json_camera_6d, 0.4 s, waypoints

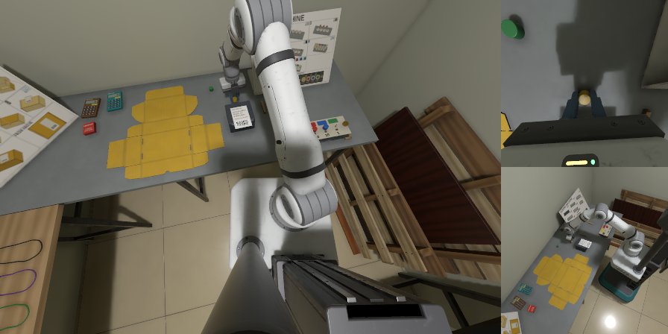R -82 -352 860, 0 37 93, 94 -31 12, 21. Base. Camera 696, 0 -36 -93
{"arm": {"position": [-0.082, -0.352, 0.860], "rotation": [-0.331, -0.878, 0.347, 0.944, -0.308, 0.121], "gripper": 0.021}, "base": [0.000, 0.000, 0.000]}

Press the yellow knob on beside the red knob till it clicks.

{"arm": {"position": [-0.059, -0.364, 0.791], "rotation": [-0.291, -0.890, 0.350, 0.957, -0.271, 0.106], "gripper": 0.000}, "base": [0.000, 0.000, 0.000]}
